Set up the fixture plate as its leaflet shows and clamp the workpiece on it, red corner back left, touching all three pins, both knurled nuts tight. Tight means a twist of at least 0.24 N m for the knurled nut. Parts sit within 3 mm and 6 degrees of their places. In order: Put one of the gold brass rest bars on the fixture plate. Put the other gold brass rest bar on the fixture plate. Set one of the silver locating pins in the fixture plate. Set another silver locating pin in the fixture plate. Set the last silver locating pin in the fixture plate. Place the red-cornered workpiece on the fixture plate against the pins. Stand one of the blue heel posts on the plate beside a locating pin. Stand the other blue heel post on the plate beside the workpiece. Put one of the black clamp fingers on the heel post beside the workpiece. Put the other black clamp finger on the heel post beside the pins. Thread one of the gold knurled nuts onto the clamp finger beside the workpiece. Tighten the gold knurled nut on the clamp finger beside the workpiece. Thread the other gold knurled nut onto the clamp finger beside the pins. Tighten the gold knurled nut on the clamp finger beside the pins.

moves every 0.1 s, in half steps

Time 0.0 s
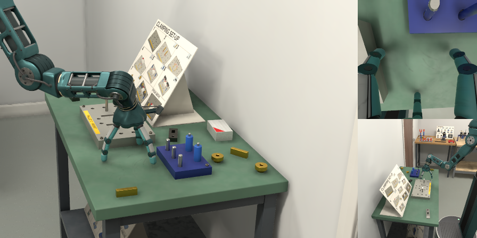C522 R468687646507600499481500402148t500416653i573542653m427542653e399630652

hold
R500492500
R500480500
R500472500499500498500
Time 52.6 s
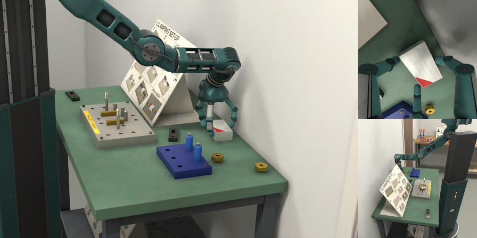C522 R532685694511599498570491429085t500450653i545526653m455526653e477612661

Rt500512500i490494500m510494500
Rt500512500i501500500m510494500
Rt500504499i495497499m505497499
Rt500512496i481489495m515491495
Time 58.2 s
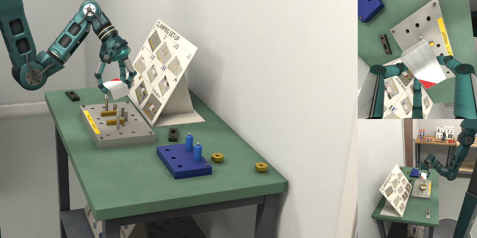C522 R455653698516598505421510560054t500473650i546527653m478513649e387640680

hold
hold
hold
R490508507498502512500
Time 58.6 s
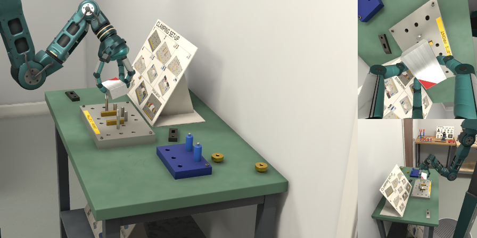C522 R454653698517598505421510560054t500473650i546527653m478513649e387640680

R476520515499504522500
R480544515497506529500
R491562508496506532500
R496560502497504528500
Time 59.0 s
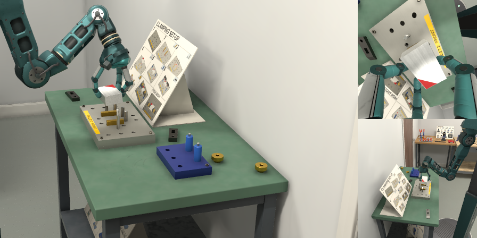C522 R450662701497600503422496563054t500473650i546527653m478513649e390639682

R502546499500502520500
R502524499500502511500
hold
hold
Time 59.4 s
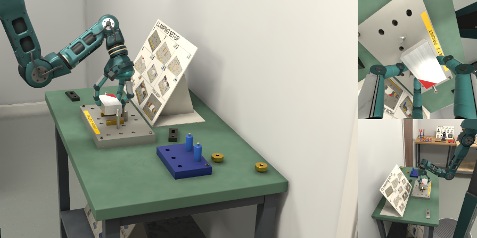C522 R450669701488599503424489564054t500473650i546527653m478513649e392638682

R497496499
hold
R500508500
R500526500501504502500
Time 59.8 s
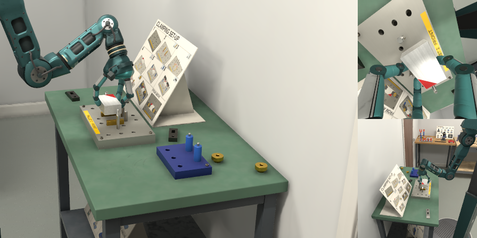C522 R450669701488599503424489564054t500473650i546527653m478513649e391639682

R498534501
R498524501
R500514500t500509496i463478488m513492493
Rt500499500i474485494m502499499
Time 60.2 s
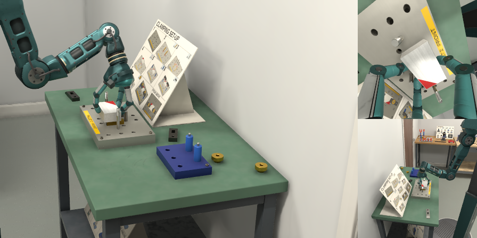C522 R450675701488599503425488565054t500473649i546527653m478513649e390639681

R499500498t500488503i486492499m489506503
R499500498500500500500t500484503i491495499m485509503
Rt500484502i490494499m483510503
Rt500488501i490494499m487508502
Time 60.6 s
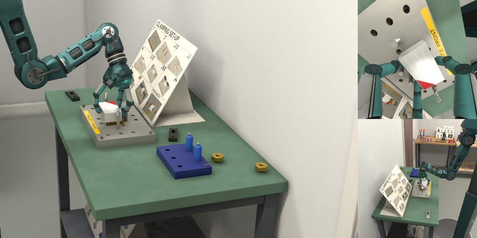C522 R450675701488599504425489565071t500458652i543525653m465520652e389639680

Ri490494499m491505501
Rt500498500i496498499m499501500
Rt500509499i492496498m511494498
Rt500518497i484490496m522487495
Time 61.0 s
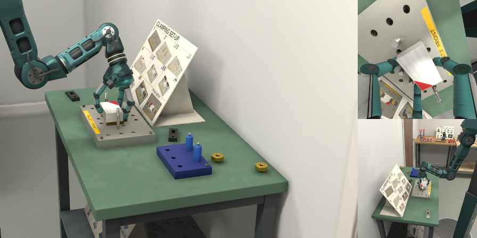C522 R450675701488599504425489565077t500453652i540523652m459524653e389639680

Rt500526494i473484492m531482490
R500500500t500520495i475485493m525486492
Rt500509497i480489495m513492496
R501498502t500501499i484491497m505497498
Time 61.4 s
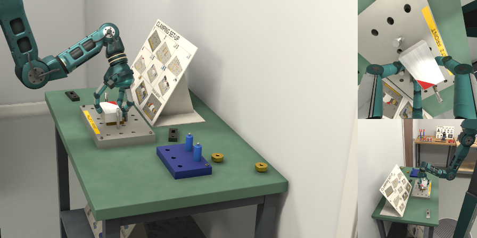C522 R450676701488599504425489565062t500466651i543525653m471517651e390639680

R503498503t500498500i488493498m501499500
R504498505t500497501i490494499m499501501
R505498507t500496501i492495499m497502501
R504498509500498500500t500496501i494496499m496502500
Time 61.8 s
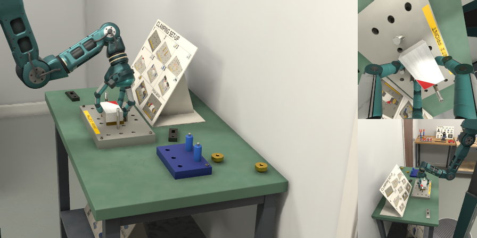C522 R451675702488599504425489565066t500462651i544525653m469518652e390639681

R506500508500496500500t500496500i495497499m496502500
R509500507t500497500m497502500
R509500505500500500500t500497501i496498500m497502501
R508500503500504500500t500494501i499499500m494503501
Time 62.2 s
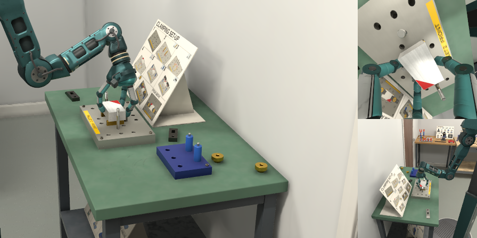C522 R452675703488599503424489564072t500458652i543525653m465520652e392638682

Rt500491501i501501500m491505501
R504498500t500491500i502501500m491505500
R504498500
R504500500
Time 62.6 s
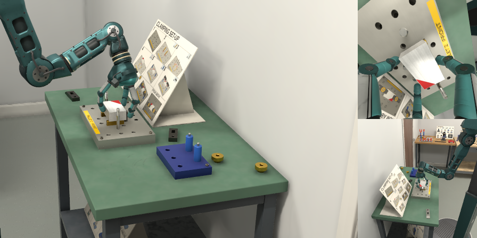C522 R453675703488599504425489565087t500448653i546526653m456525652e393638682

R500500500
R495500498
R492500497
hold
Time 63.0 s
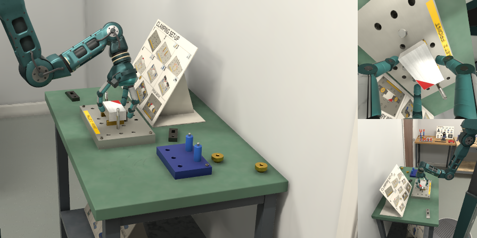C522 R453675703488599504425489565088t500448652i546526653m455526652e392638682

hold
hold
R500476500
R505452496t500503500i498499500m502499500
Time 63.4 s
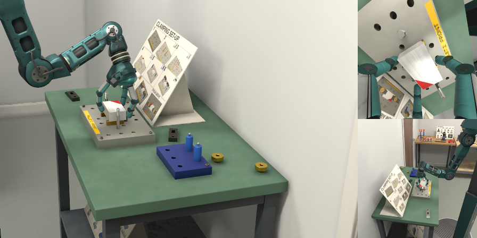C522 R452673703488599504425489565088t500448652i546526653m455526652e392638682

R524442479499498498500t500509500i493496500m507496500
R545448459499494498500t500512500i490494500m510494500
R564462442500492496500t500512500i490494500m510494500
R573480432500494496500t500512500i489494500m510494500
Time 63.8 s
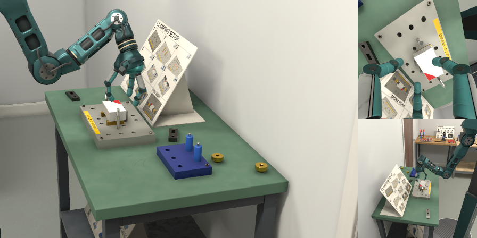C522 R461663695490599503423490563068t500459653i537522653m463521652e400636682

R576492428498494494500t500512500i489494500m510494500
R575498431498492494500t500512500i489494500m510494500
R575498431499492494500t500505500i490494500m510494500
R575498431499494494500t500505500i495497500m504498500
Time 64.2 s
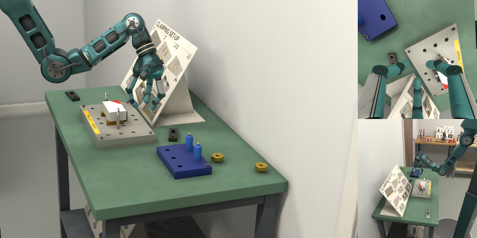C522 R478661680493600502419493559041t500472653i525515653m475515652e410632678

R575500431498494494500t500503500i496498500m504498500
R577502430497492493500t500506498i494497497m505497498
R575502431499492492500t500502500i498499500m502499500
R575502431499494494500t500504499i495497498m505497498
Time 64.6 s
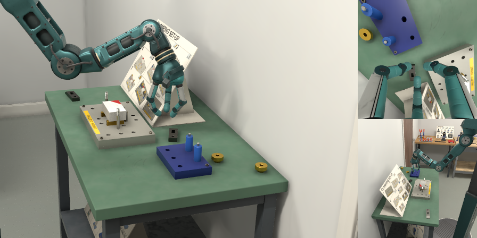C522 R494662664496600501416497554030t500477651i520511651m480512652e420627672

R574504434499494494500t500507498i491495497m508495497
R568510440498494494500t500499501i501501501m499500501
R549516457498496494500
R530520474498496496500
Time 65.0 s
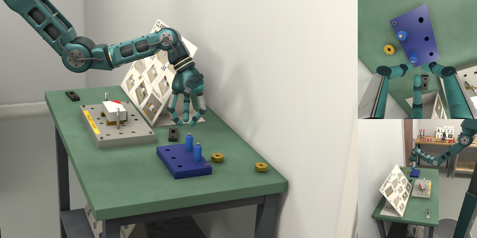C522 R508664652499600500414499551026t500478652i518510652m482511652e429620666

R513514490
Rt500499500
hold
hold
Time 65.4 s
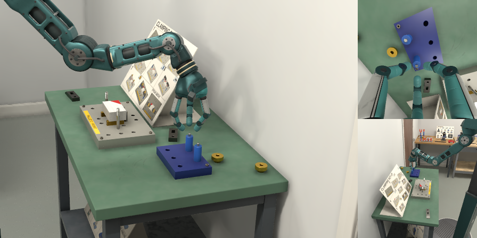C522 R510665650500600500413500550031t500476653i521512653m479512653e430619665

R501526502
R503550501t500503500i497498500m503498500
R501556502t500506500i495497500m505497500
R501546502501500497500
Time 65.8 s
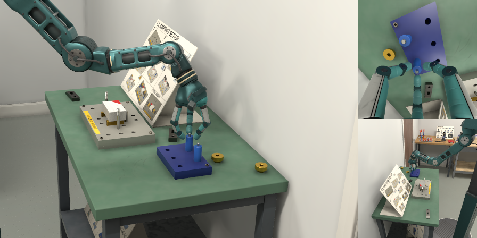C522 R510673650500600500413500550027t500478653i519511653m481511653e429619665

R501528502t500506498i493496497m507496497
Rt500501499i499499499m501499499
R500500500
Rt500502499i497498499m503498499
Rt500511495i486492493m514492493
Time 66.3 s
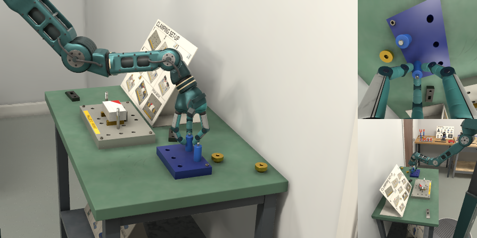C522 R510677651501600500413501550020t500481652i516509652m484509652e429620665

Rt500518491i477487486m522487486
Rt500520489i475486483m524486483
R500494500t500519490m523487484
R498470501499500498500
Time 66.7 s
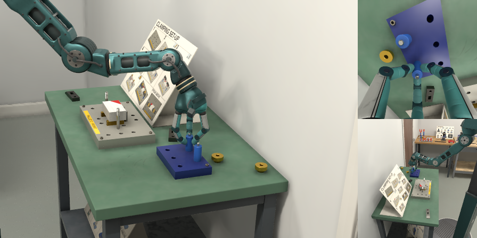C522 R510677651501600500413501550015t500483651i514508651m487508651e428620665

R498444501498500494500
R493424505497500482500
R487416510496498469500
R475420522495496463500
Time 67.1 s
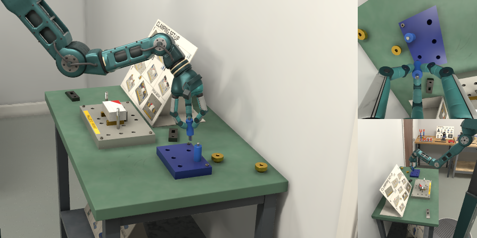C522 R509662652514599498414513549015t500484651i514508651m487508651e422625667

R464428533497496462500
R454442544499496461500
R448454551499496461500
R444472557501496462500
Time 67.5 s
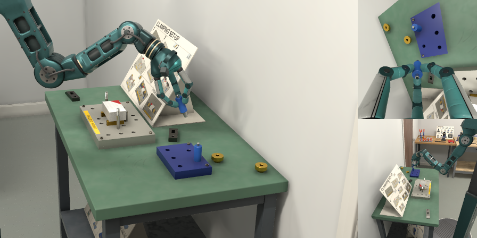C522 R501649660542591497420539546015t500484651i514508651m487508651e404635671

R441484560503496462500
R439494561506494463500
R437498562508494464500
R434500565512492467500
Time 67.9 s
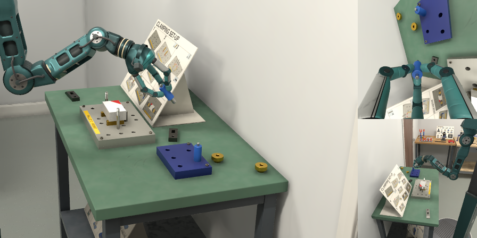C522 R488647674566575501433558546015t500484651i514508651m487508651e379641672

R430502569513490470500
R426502575516490482500
R425500578517490495500
R427500579516488511500
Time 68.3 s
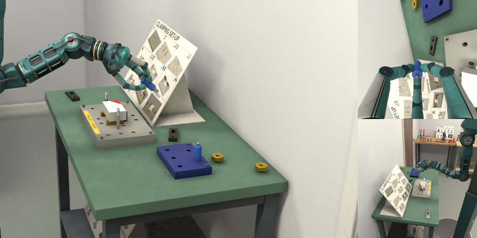C522 R473646690575564514438562548015t500484651i514508651m487508651e360641666

R430500576513488525500
R439498570508490534500
R446498562501492539500
R448502561498492540500
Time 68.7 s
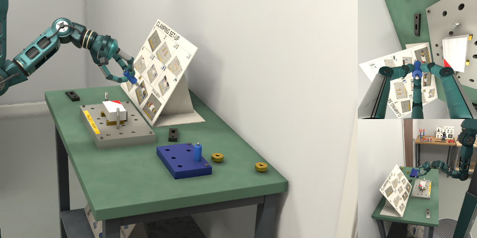C522 R458646705559577522424545546015t500484651i514508651m487508651e364641665

R448504561496492541500
R448510561491492541500
R448518561490492541500
R449532559487494540500
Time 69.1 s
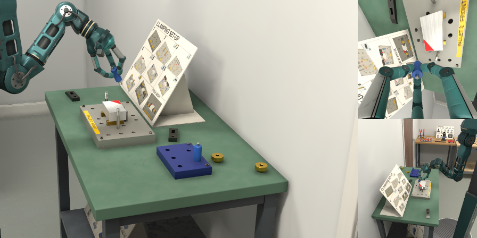C522 R447649718534592520412524540015t500484651i514508651m487508651e376641675

R455546552482496538500
R465562541478496535500
R477570532477496534500
R488564518482496525500i476485483m522487486
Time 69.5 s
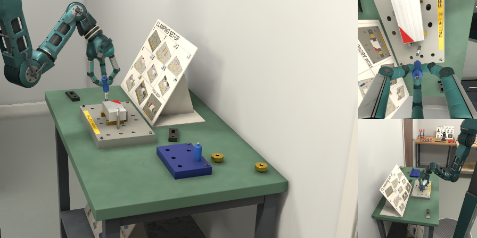C522 R438662727509599506407506536015t500484651i514508651m487508651e382640685

R496550506487498516500
R500528500493498509500
R499508498
hold
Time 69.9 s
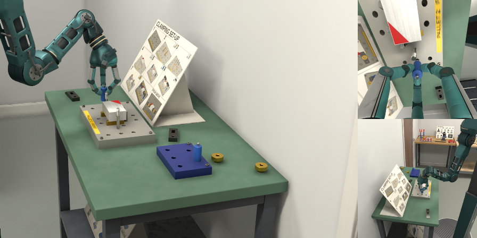C522 R437669728500600500406500534015t500484651i514508651m487508651e384639686

hold
R501502502
R501504502i476485483
R501506502i476485483
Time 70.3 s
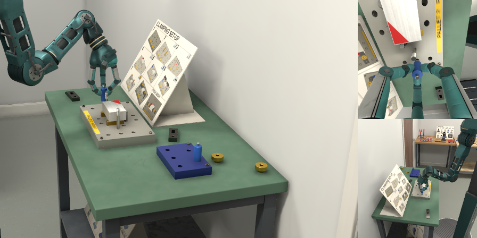C522 R438670728500600500406500534015t500484651i514508651m487508651e384639686

R500510500i476485483
R500512500i476485483
R500510500i476485483
Ri476485483
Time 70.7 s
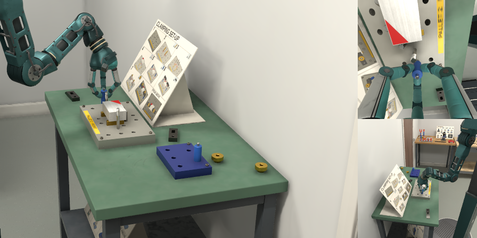C522 R438672728500600500406500534015t500484651i514508651m487508651e383639686

Ri476485483
Ri476485483
Ri476485483
R499500498i476485483
R499510498i476485483
R500522500t500514493i482488488m517490490
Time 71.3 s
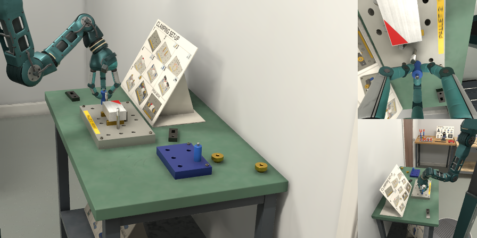C522 R437673728501600500406500534015t500484651i514508651m487508651e383640685

R500518500t500505498i493496497m506497497
Rt500499500i501500500m499500500
Rt500499500
Rt500498500i501501500m499501500
Rt500498500i502501500m499501500
Rt500497499i502501499m498501499
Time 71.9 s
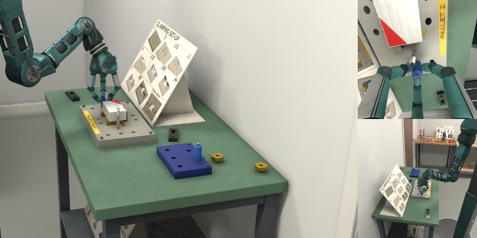C522 R438676728501600500406500534021t500480652i516509652m484509652e382640685

Rm498501499
Rt500500499i501501500
Rt500499501i502501501m497502501
R500494500t500499501i503502501
R500472500t500498502m497502502
